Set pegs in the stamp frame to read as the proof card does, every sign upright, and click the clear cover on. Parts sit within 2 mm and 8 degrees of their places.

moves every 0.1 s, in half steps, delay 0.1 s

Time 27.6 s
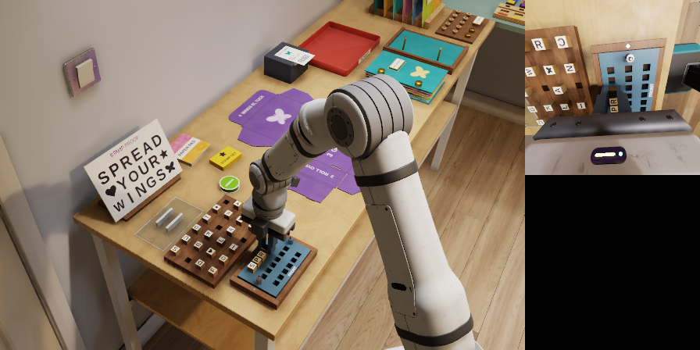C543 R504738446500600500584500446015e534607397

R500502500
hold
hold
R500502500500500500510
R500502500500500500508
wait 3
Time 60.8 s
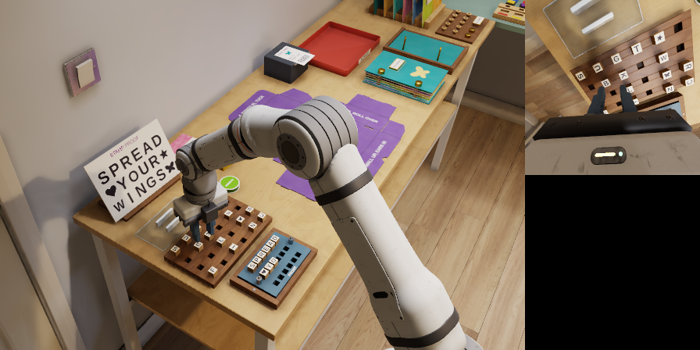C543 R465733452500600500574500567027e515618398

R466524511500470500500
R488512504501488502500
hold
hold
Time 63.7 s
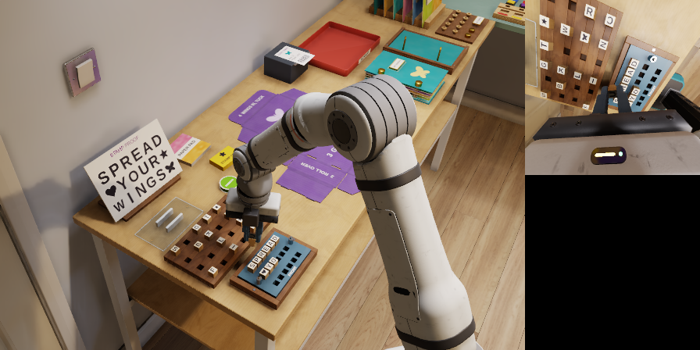C543 R496728445500600500599500486015e535603391

R550516487499542498500
R523514494499520498500
hold
hold
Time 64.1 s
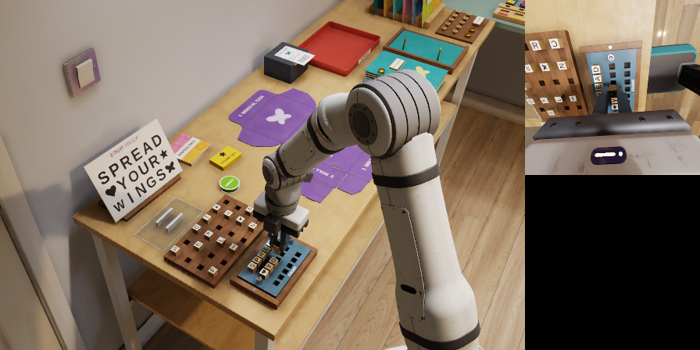C543 R511730442500600500584500446015e540600390

hold
hold
hold
R500514500
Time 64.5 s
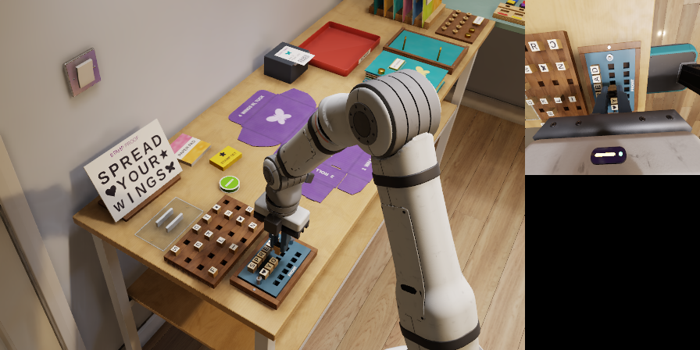C543 R511730441500600500584500446015e540600390

R500530500
R500534500
R500530500
R500524500
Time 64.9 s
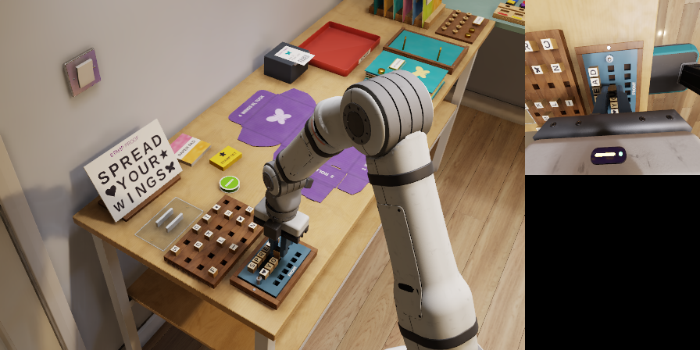C543 R511735441500600500584500446015e538602393

R500522500
R500512500
hold
hold
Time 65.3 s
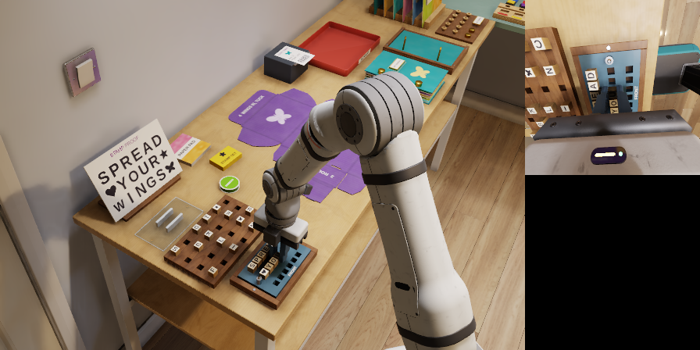C543 R511739441500600500584500446015e537604395

R500502500500500500510
R500502500500500500508
hold
hold
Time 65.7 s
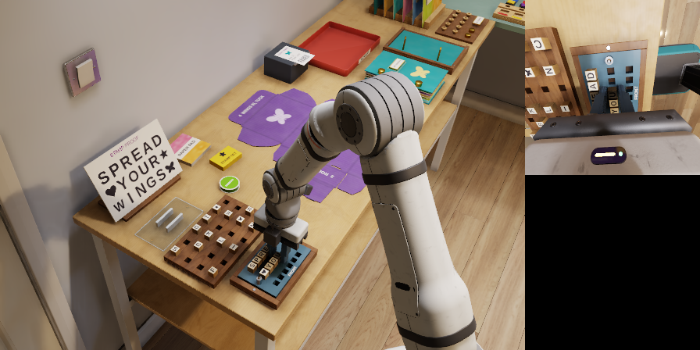C543 R511740441500600500584500446024e537605395

R500488500
R500468500
R499458506500494500504
R493464515500482500500
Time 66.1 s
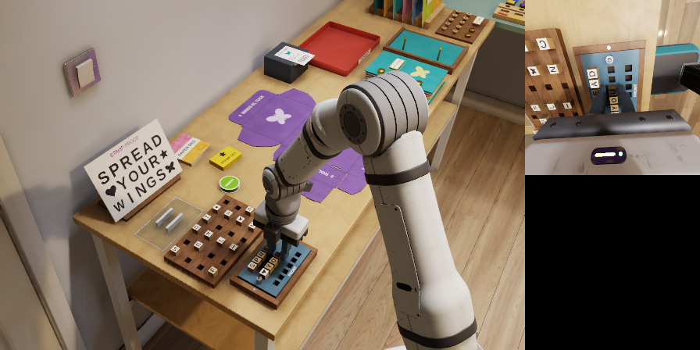C543 R511736441500600500584500446023e538603394

R484480533500460500500
R474492554500434500500
R470500569500414500500
R468502576500406500500
